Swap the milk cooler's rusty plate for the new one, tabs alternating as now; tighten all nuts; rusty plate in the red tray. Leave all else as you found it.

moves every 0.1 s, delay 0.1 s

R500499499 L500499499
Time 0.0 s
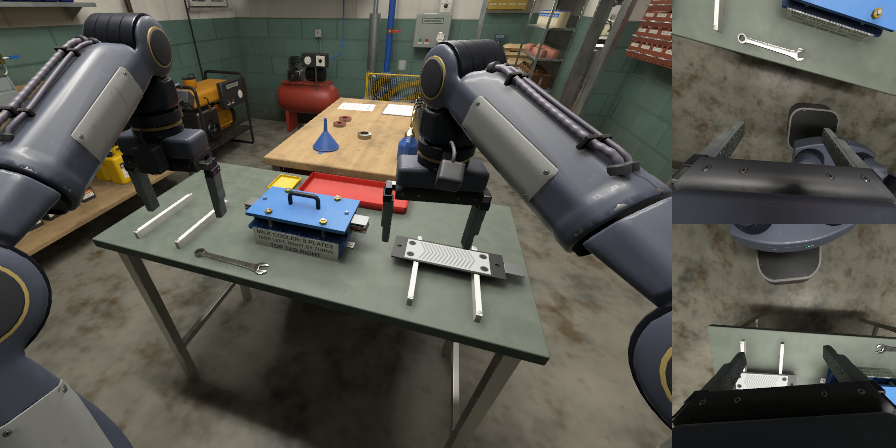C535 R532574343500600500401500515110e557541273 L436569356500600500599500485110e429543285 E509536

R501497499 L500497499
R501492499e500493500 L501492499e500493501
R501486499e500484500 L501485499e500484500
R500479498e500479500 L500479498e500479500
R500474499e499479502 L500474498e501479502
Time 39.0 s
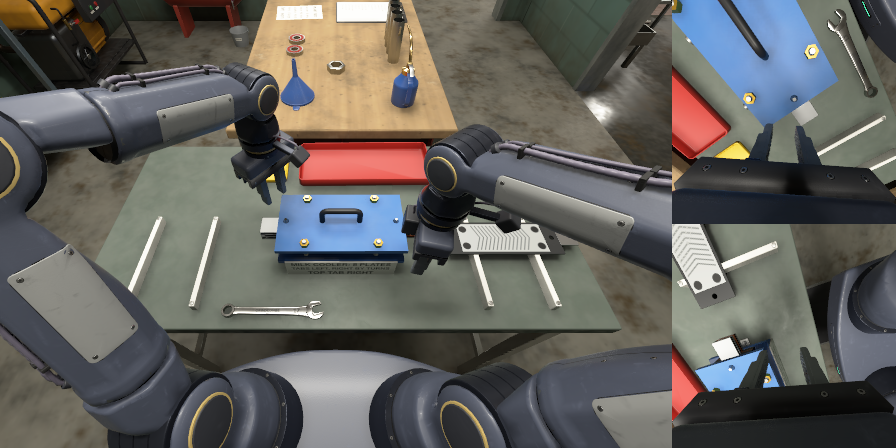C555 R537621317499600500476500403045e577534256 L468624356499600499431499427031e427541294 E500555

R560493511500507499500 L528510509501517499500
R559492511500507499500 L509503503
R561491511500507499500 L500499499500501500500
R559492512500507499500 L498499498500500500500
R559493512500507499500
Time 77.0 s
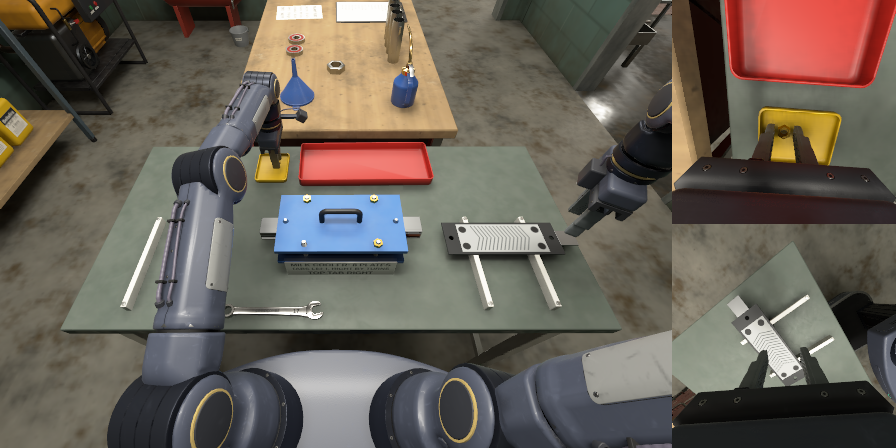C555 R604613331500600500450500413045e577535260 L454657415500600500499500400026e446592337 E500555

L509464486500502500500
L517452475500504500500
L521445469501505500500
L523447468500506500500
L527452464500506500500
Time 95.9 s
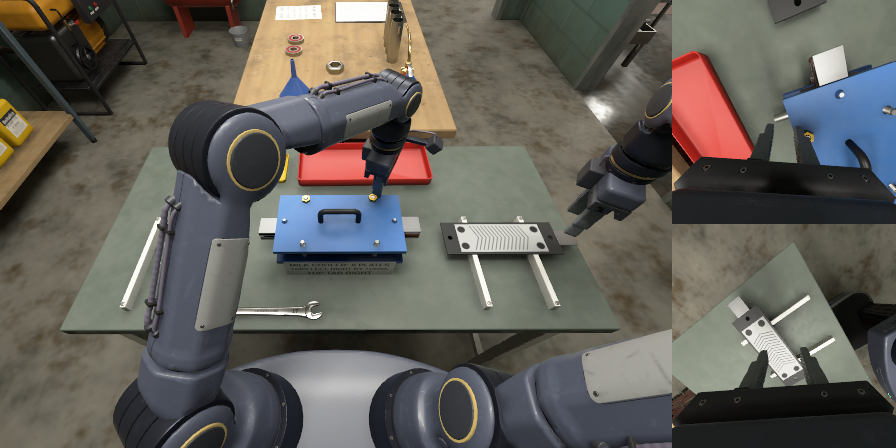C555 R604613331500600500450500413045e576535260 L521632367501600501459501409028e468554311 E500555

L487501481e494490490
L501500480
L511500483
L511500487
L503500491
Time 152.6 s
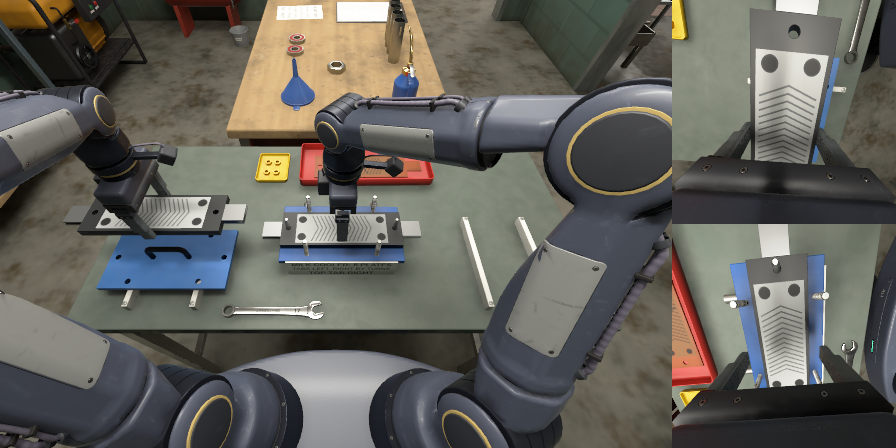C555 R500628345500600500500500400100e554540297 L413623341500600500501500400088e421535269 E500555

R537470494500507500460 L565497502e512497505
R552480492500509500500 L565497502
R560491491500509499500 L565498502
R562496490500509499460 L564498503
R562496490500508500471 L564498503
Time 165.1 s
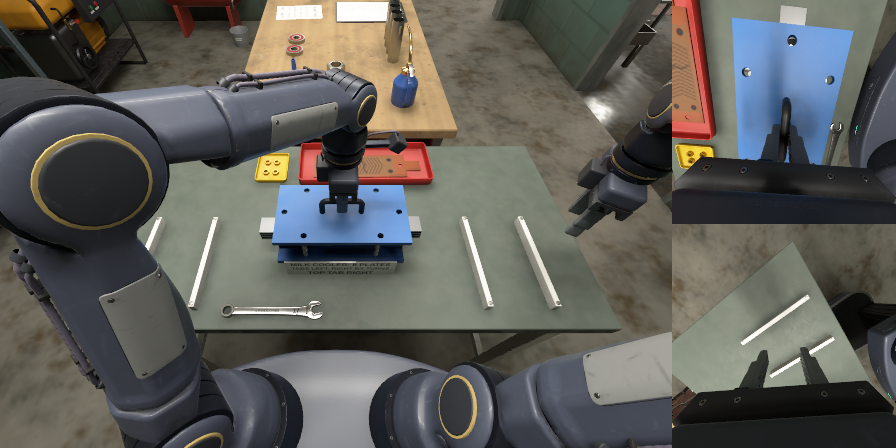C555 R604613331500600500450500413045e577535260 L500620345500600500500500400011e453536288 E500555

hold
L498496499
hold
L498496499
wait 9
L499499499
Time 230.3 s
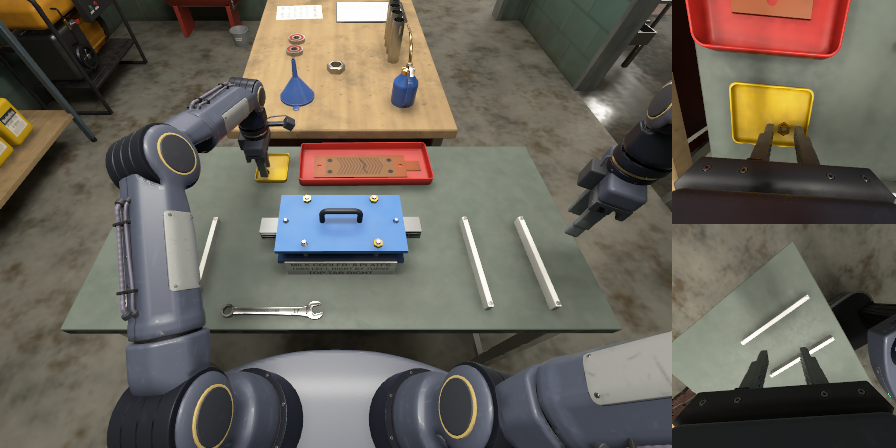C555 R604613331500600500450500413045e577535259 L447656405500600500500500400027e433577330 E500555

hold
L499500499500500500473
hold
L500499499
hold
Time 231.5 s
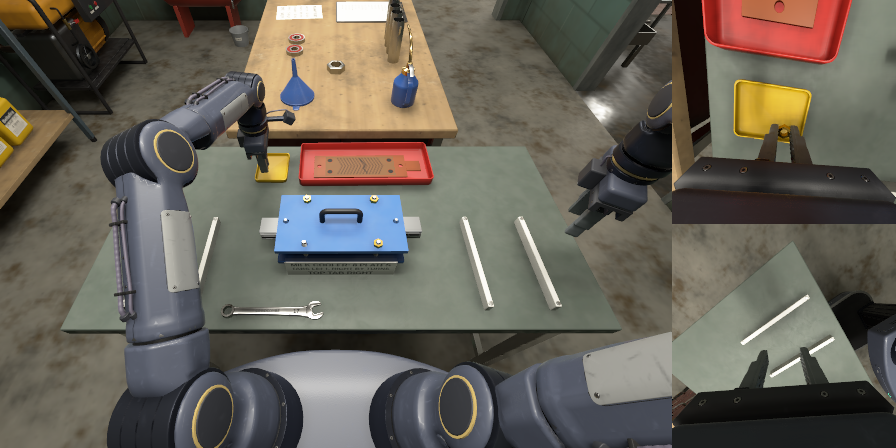C555 R604613331500600500450500413045e577535259 L448650403500600500513500401016e433572328 E500555

L512462472500451499500
L513467471499452500500
L513471469499452500500
L514474466500451499500
L515479464500452499500
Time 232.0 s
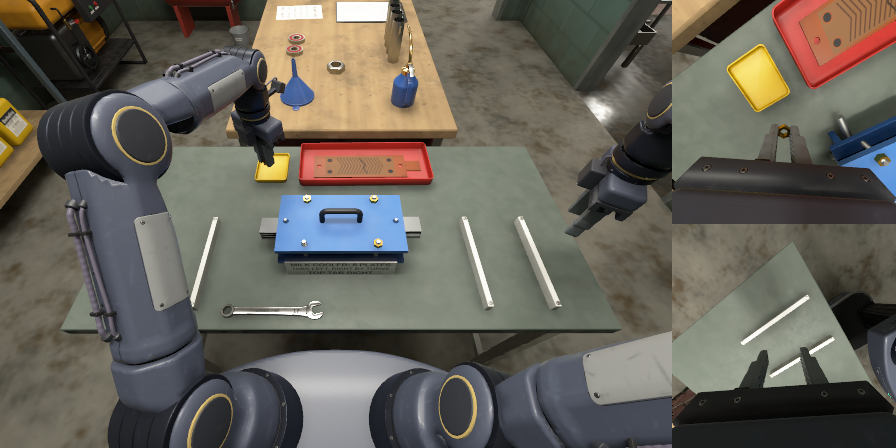C555 R604613331500600500450500413045e577535260 L455631388500600500586501450016e437553313 E500555

L517485461500451500500
L519490459499451500500
L519493457499451499500
L519496455500451499500
L520498455500451500500
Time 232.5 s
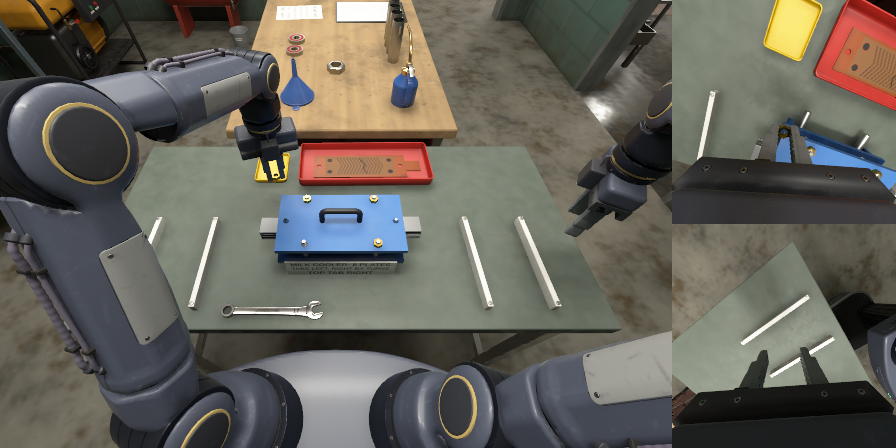C555 R604613331500600500450500413045e577535260 L465624367500600500592500538016e441540296 E500555

L521498454500450500500
L520497455500451500500
L519497455500452499500
L519498454499451499500
L518498457499453499500
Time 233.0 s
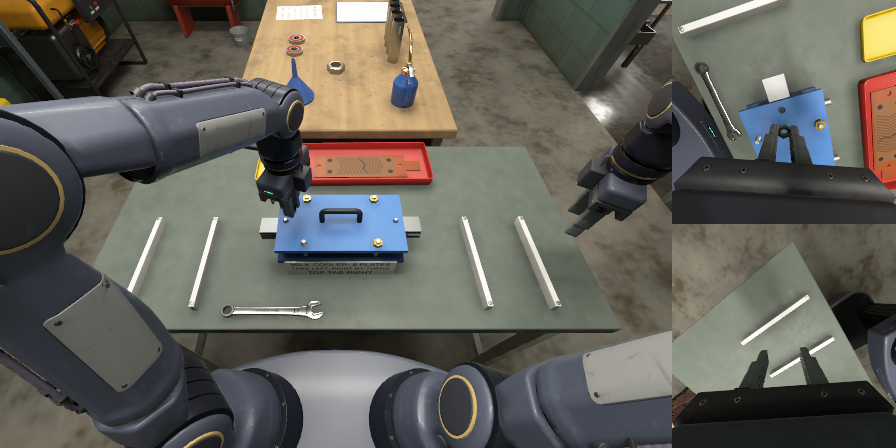C555 R604613331500600500450500413045e577535260 L476623342500600501527499596016e442533279 E500555

L511498473500470500500
L503499491
hold
hold
hold
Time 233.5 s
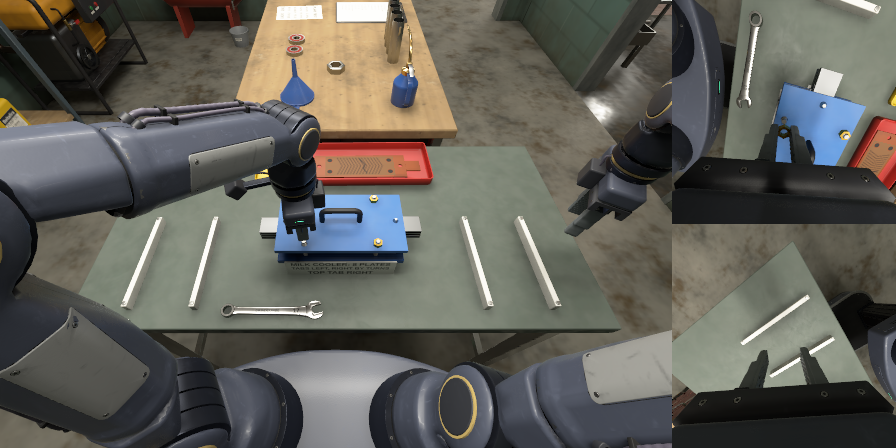C555 R604613331500600500450500413045e577535260 L481623331500600500482500598016e441531272 E500555

hold
hold
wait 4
L500507499
L499514499
L499514499
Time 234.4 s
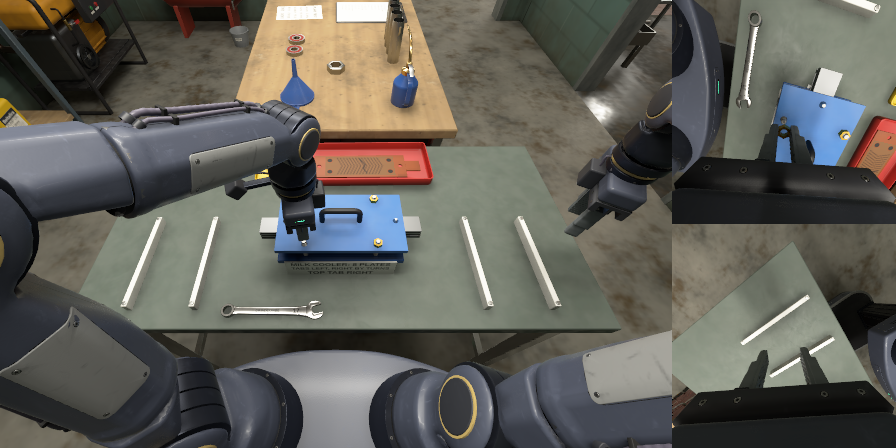C555 R604613331500600500450500413045e577535260 L481624331500600500483500598016e442531272 E500555

L499510498
L500506498
L500505499
L499504499
L499504499
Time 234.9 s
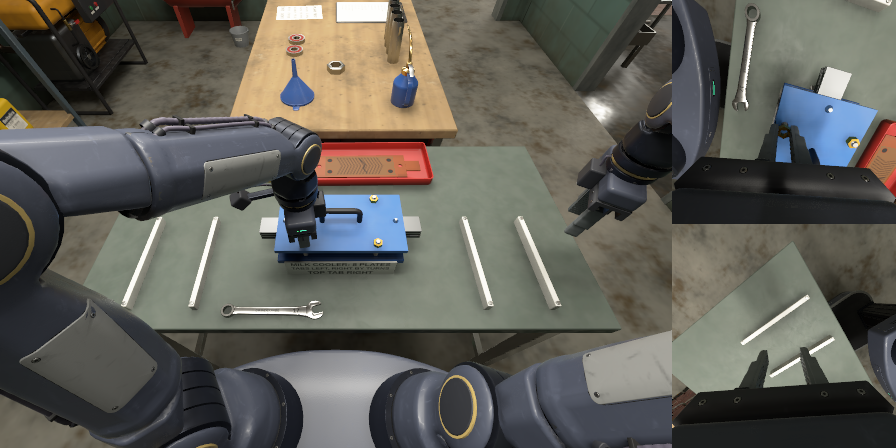C555 R604613331500600500450500413045e577535260 L481629331500600500483500598016e444531274 E500555

L499504499
L499505499500503500500
L499503499500523500500
L500500499500544500500
L500500499500554500500
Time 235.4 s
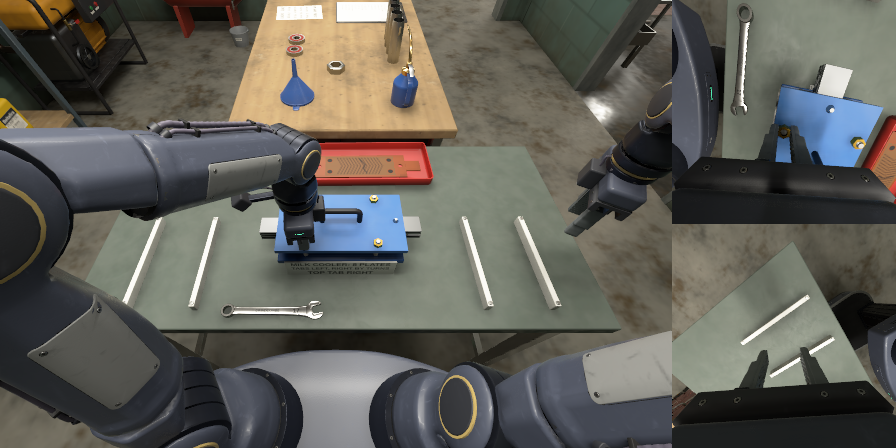C555 R604613331500600500450500413045e577535260 L481631331500600500497500600016e444532275 E500555

L500500499500555500500
L500500499500556500500
L500500499500556500500
L500500499500556500500
L500500499500553500500
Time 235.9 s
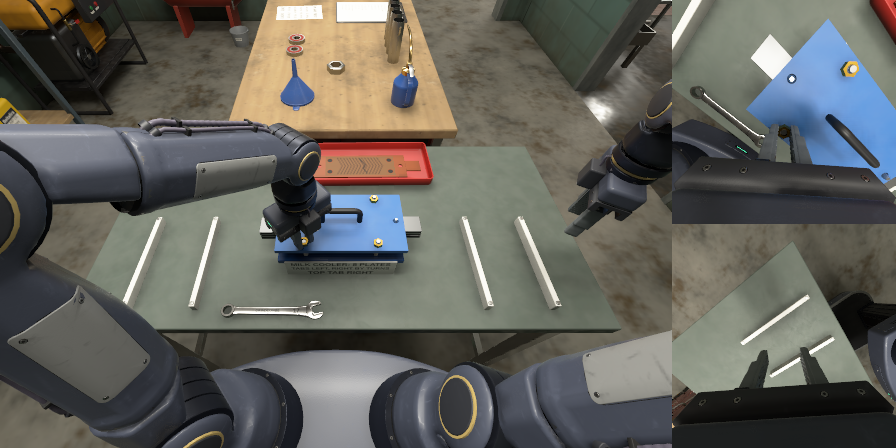C555 R604613331500600500450500413045e577535260 L481631331500600500584500555016e439533278 E500555

L500498499500532500500
L500496499500511500500
hold
L500495499
hold
hold
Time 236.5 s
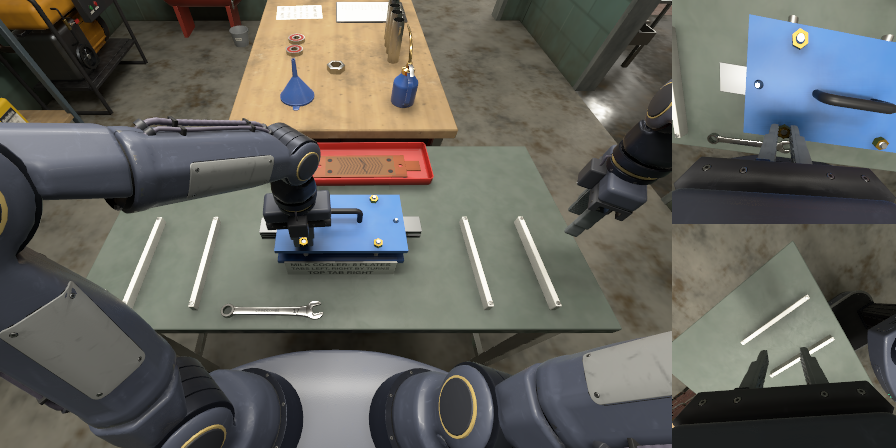C555 R604613331500600500450500413045e577535260 L481631331500600500600500507016e437533279 E500555

L500499499
hold
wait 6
L500499499500500500512
hold
hold
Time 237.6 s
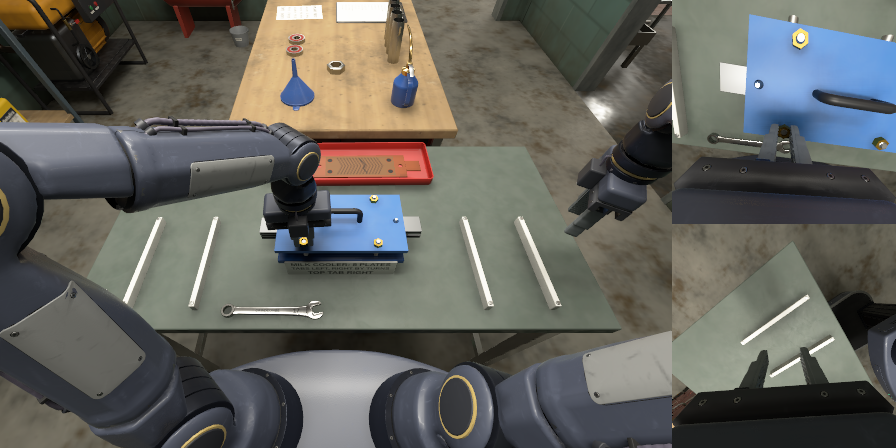C555 R604613331500600500450500413045e577535260 L481631331500600500600500507016e437533279 E500555

L499500499
hold
L499502499
L499503499
L495502498
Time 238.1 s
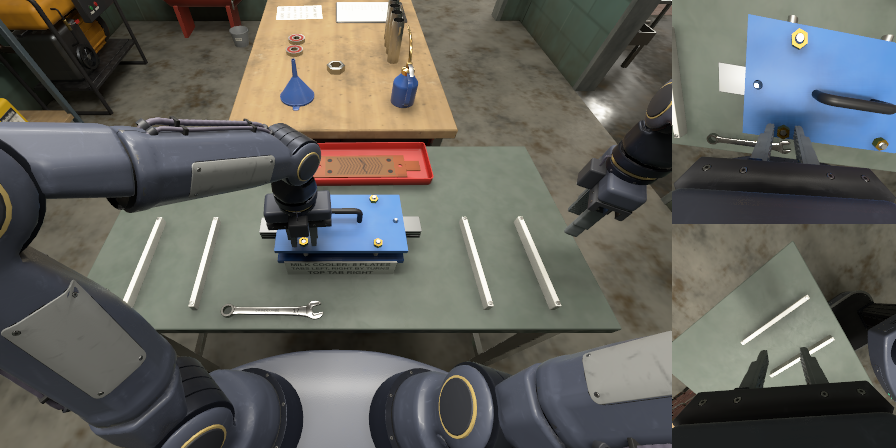C555 R604613331500600500450500413045e577535260 L481632331500600500600500507028e437533279 E500555

L493500496
L494500490
L494500486
L487499488
L480500494
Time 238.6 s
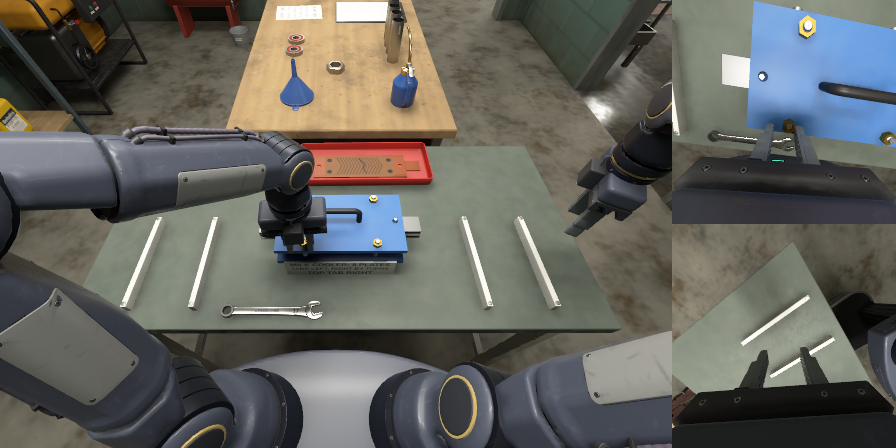C555 R604613331500600500450500413045e577535260 L479632327501600500600499507029e434533277 E500555

L481500507
L490499517
L497499523
L504499521
L513499512
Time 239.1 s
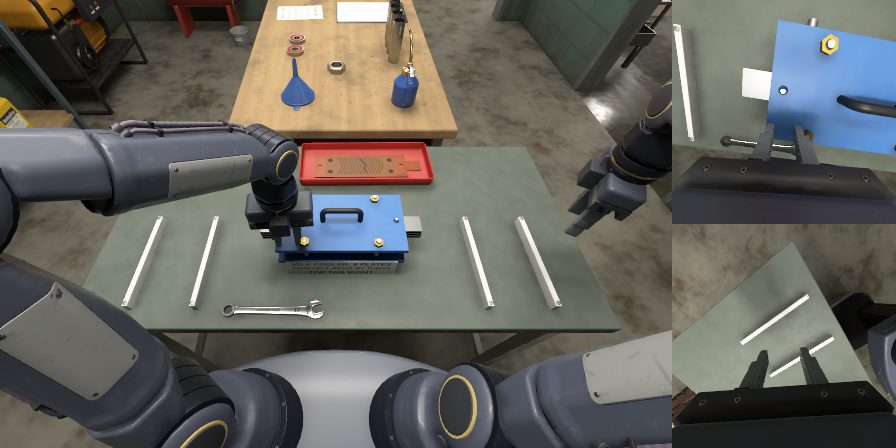C555 R604613331500600500450500413045e577535260 L473632332500600499600500507027e434533278 E500555

L520499503
L517499490
L510499480
L503499474
L494499478
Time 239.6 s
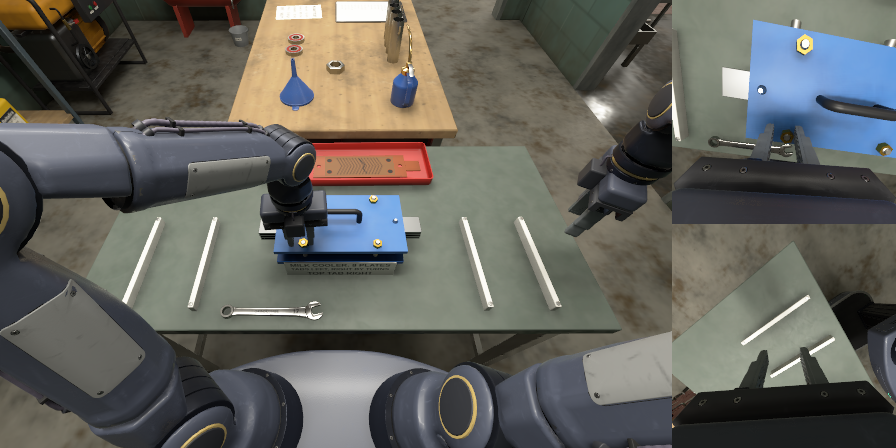C555 R604613331500600500450500413045e577535259 L479632330500600501600500508028e436533279 E500555

L487499488
L480500495
L482499508
L490499517
L498499523
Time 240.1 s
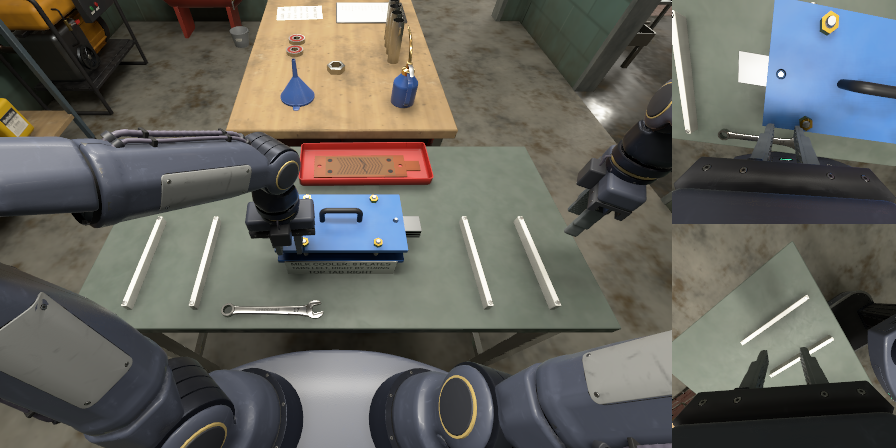C555 R604613331500600500450500413045e577535261 L474632328500600499600500507027e433533276 E500555

L505499520
L513499512
L520499504
L517499490
L511499482
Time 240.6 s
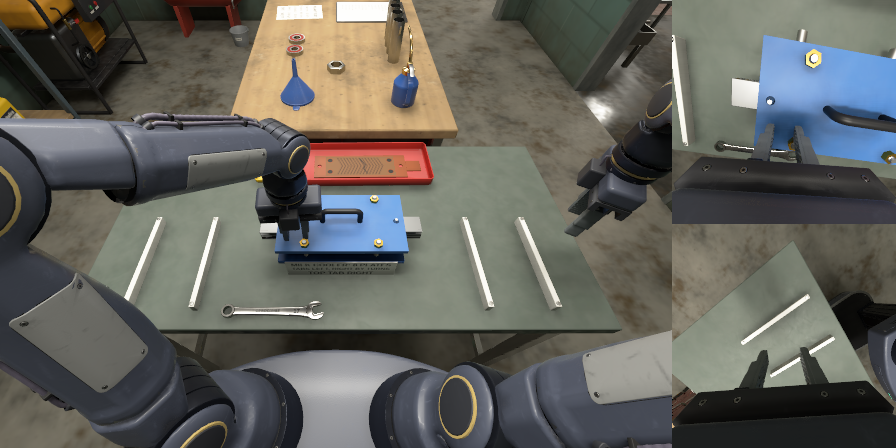C555 R604613331500600500450500413045e577535260 L477633335500600501600500508028e437534280 E500555

L508499483
L505499493
L503500499
L501500500
hold
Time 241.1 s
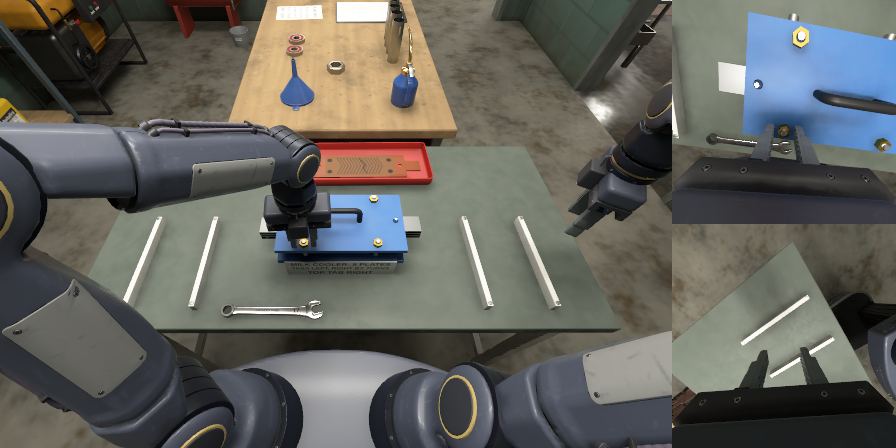C555 R604613331500600500450500413045e577535260 L481632331500600500600500507028e437533280 E500555

hold
hold
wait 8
L499500499500479500500
L498500499500458500500
L499499499500450500500
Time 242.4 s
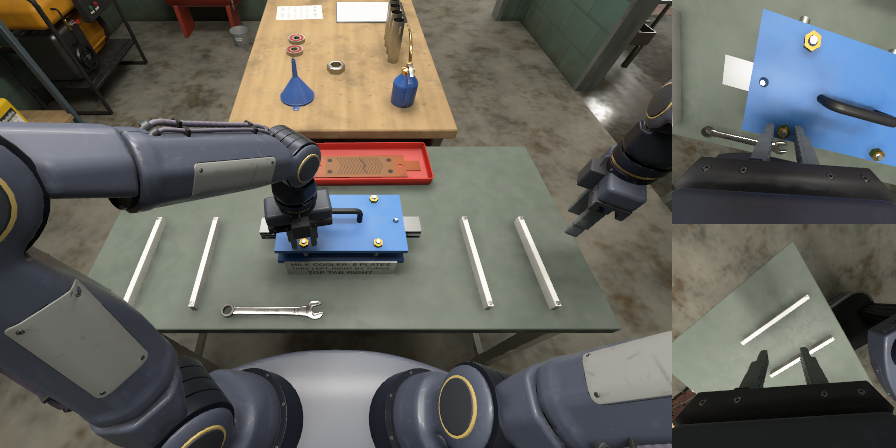C555 R604613331500600500450500413045e577535260 L481633331500600500596500528028e438533280 E500555

L499499499500450500500
L499500499500450500500
L500500499500449500500
L500499499500450500500
L499499499500449500500
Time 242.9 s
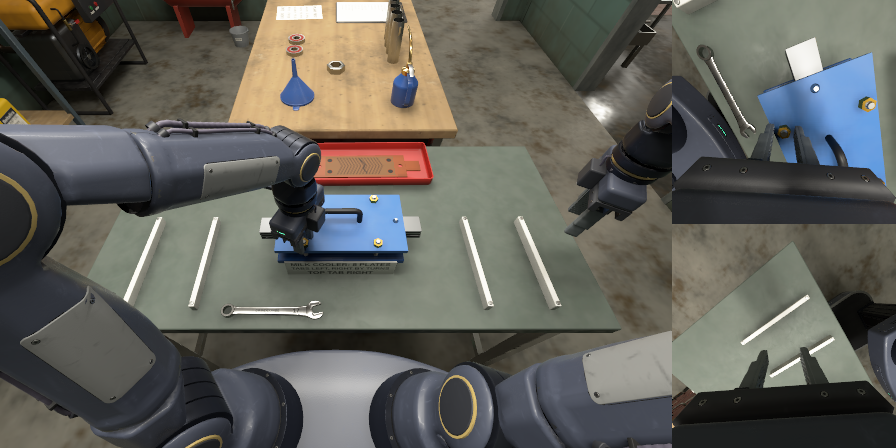C555 R604613331500600500450500413045e577535260 L481633331500600500533500594028e442532277 E500555

L499499499501451500500
L499500499501454500472
L499500499500471500500
L499499499500490500500
L499499500
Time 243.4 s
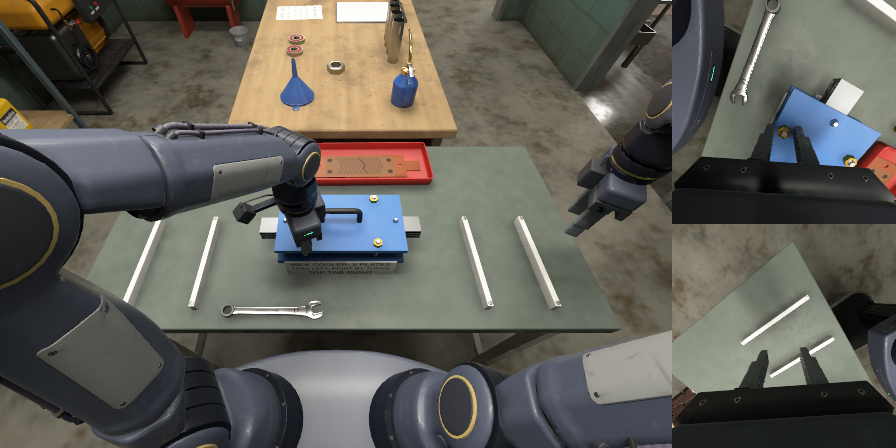C555 R604613331500600500450500413045e577535260 L481633331500600500462500592028e446532275 E500555

hold
hold
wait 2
L499500499500522500500
L499500499500544500500
L499500499500551500500
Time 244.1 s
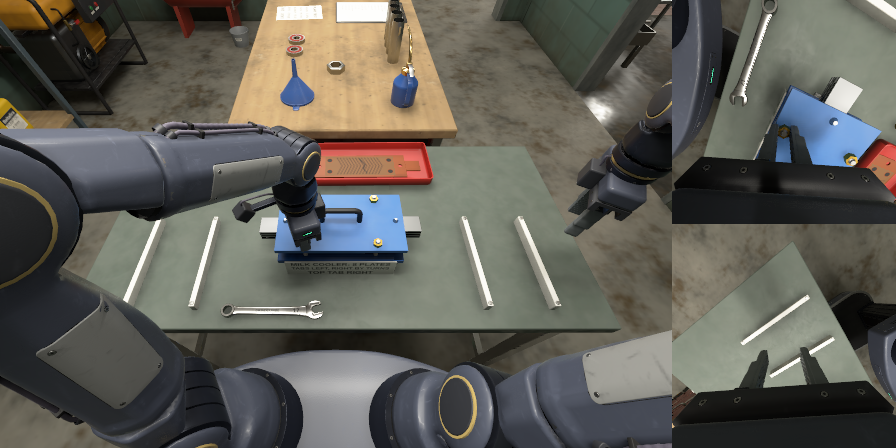C555 R604613331500600500450500413045e577535260 L481632331500600500474500596016e445532275 E500555

L499500499500552500500
L499500499500553500500
L499500499500552500500
L499500499500552500500
L499500499500553500500
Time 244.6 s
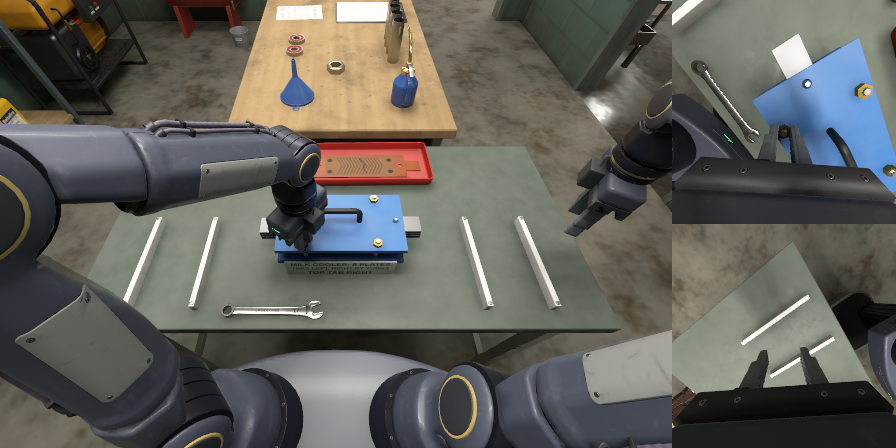C555 R604613331500600500450500413045e577535260 L481632331500600500565500576016e440533278 E500555

L499500499500552500500
L499500499500552500500
L499500499500553500500
L499500499500551500500
L499500499500538500500
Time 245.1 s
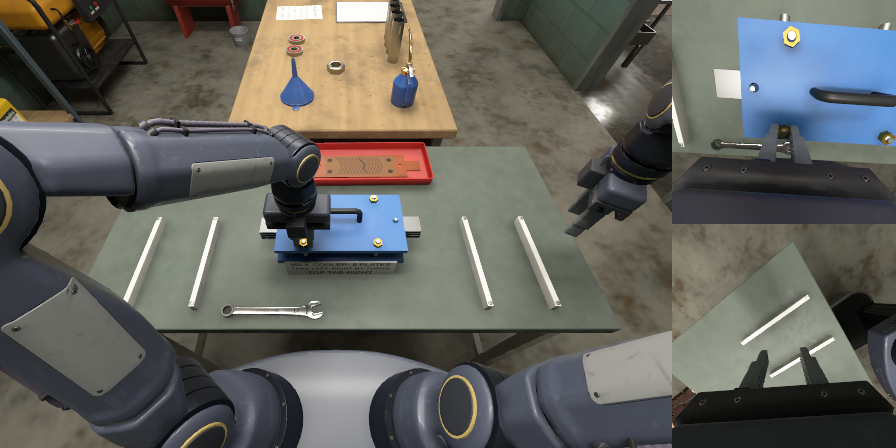C555 R604613331500600500450500413045e577535260 L481632331500600500599500489016e436534281 E500555

L499500499500526500500
L499500499500520500500
L499500499500519500500
L499500499500518500500
L499500499500518500500
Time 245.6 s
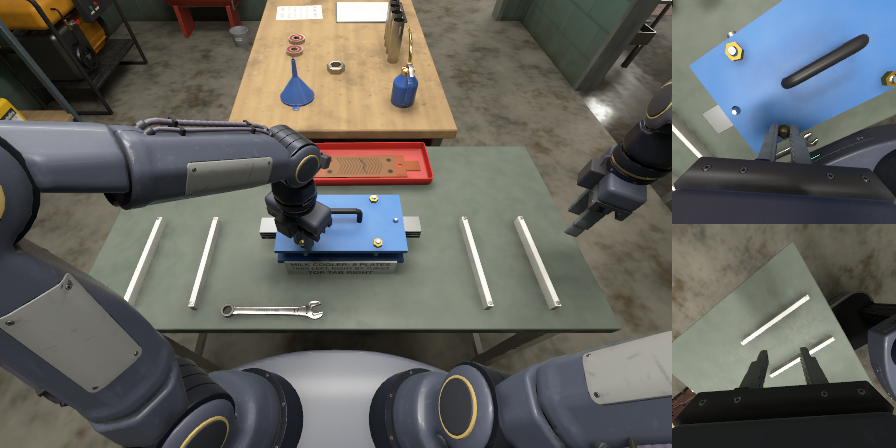C555 R604613331500600500450500413045e577535260 L481633331500600500581500442016e434534282 E500555

L499500499500518500500
L499500499500518500500
L499500499500518500500
L499500499500519500500
L499500499500519500500
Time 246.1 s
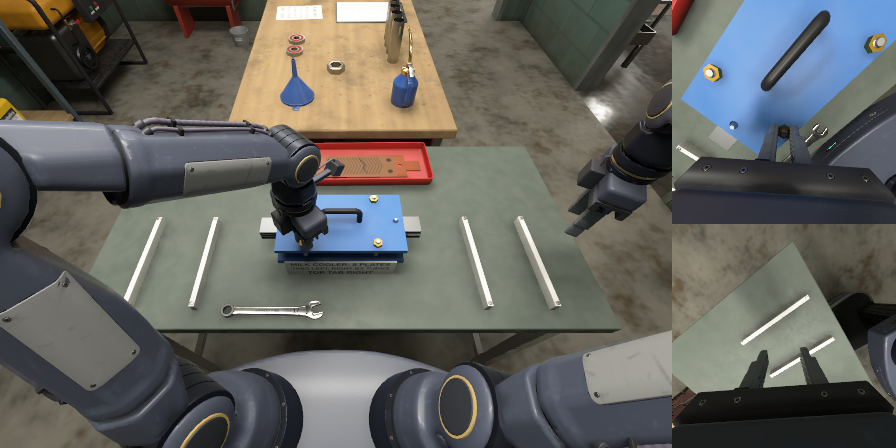C555 R604613331500600500450500413045e577535260 L481633331500600500559500419016e433535283 E500555

L499500499501518500500
L499500499500518500500
L499500499500518500500
L499500499500518500500
L499500499500519500500
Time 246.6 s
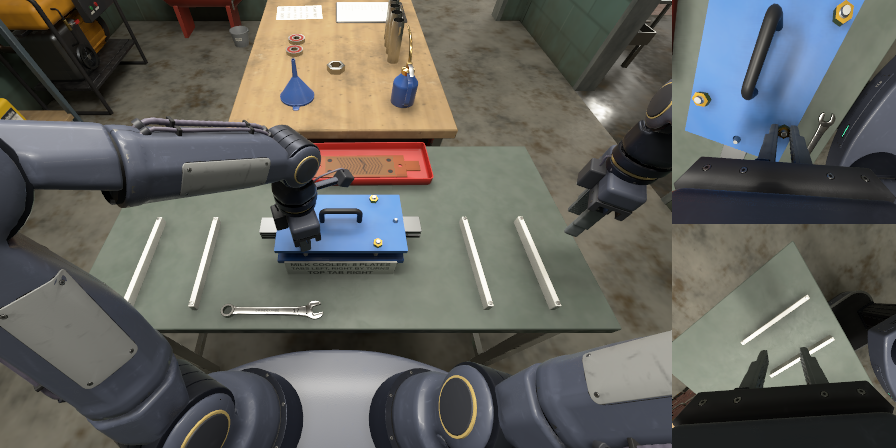C555 R604613331500600500450500413045e577535260 L481633331500600500530500405016e432535283 E500555

L499500499500519500500
L499500499500519500500
L499500499500519500500
L500499499500495500500
hold
